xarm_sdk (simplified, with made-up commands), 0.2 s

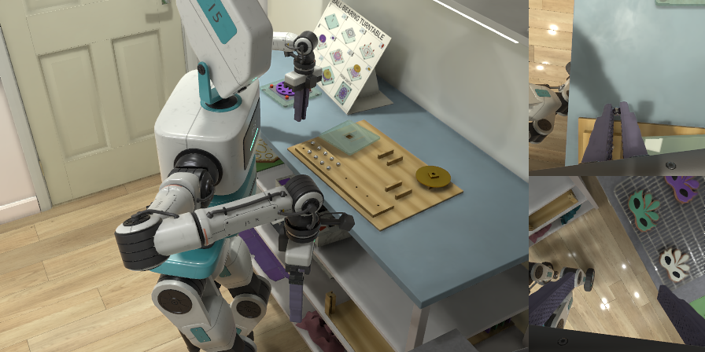R 323 -393 197, 0 0 -100, 0 -100 0, 128. L 204 473 76, -5 -5 -100, 59 81 -7, 11. Base. Camera 428 -1289 1194, -15 78 -61, 98 18 -2
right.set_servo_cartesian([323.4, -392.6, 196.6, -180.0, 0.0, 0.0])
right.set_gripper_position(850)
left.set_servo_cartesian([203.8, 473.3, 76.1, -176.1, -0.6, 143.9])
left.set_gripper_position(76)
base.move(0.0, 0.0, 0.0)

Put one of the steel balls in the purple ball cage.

right.set_servo_cartesian([323.4, -392.5, 196.6, -180.0, 0.0, 0.0])
left.set_servo_cartesian([188.7, 521.9, 75.1, -177.2, -0.7, 144.5])
left.set_gripper_position(0)
base.move(-0.1, 0.0, 0.0)
